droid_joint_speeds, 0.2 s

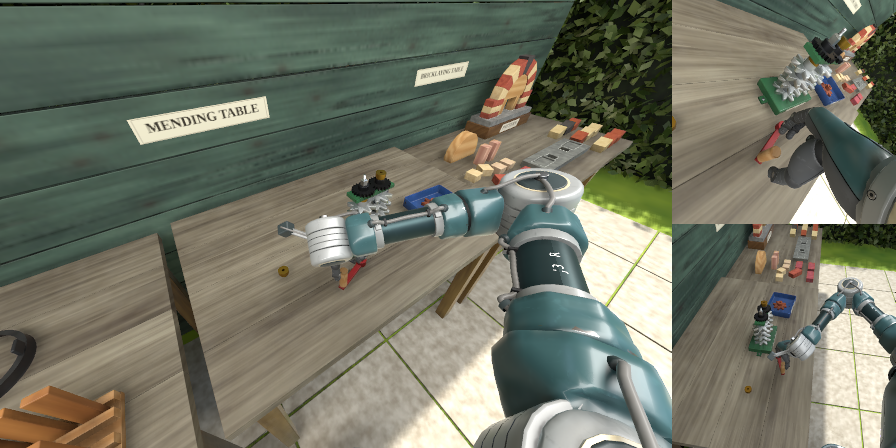R joints 90 53 -103 126 50 -100 121, 472 -197 93, 0 -1 -100, 68 -73 1, 54, tips 15 12 124, 24 81 126, 7 81 125, -10 40 66, -22 39 59. Torso joints 634. Base. Head -23 42. Camera 130 -36 582, 68 -28 -68, -39 -92 0

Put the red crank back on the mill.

[-0.16, -0.02, -0.08, -0.06, -0.19, 0.13, 0.03, 0.52, 0.003, 0.031, 0.001, 0.000, -0.030, 0.000, 0.000, -0.032, 0.001, 0.000, 0.000, 0.000, 0.000, 0.000, 0.000, -0.001, 0.000, 0.000, 0.00, 0.00, 0.00]
